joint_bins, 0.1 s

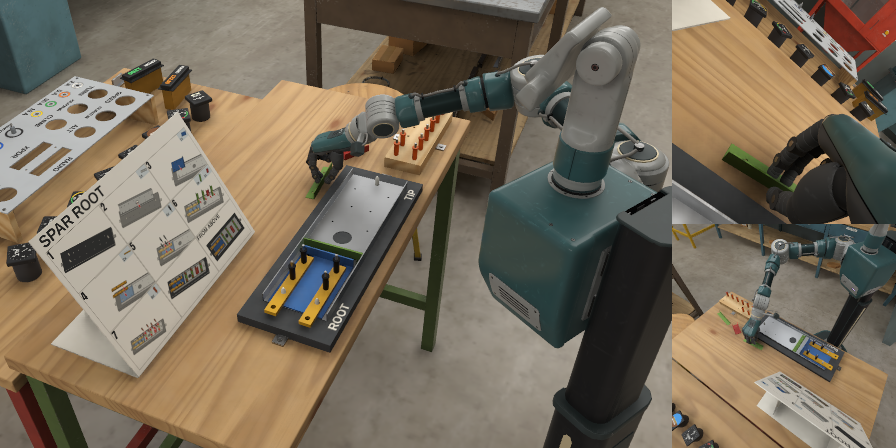R joints 88 25 -107 76 72 -30 29, 686 17 21, 11 8 -99, 80 58 14, 5, tips 15 35 124, 24 55 126, 6 56 126, -10 40 66, -22 39 60. Torso joints 692. Base. Camera -437 768 1013, 63 -44 -64, -58 -82 0

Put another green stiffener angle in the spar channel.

128 128 128 128 128 128 128 1 128 129 128 128 128 128 128 127 128 128 128 128 128 128 128 128 128 128 128
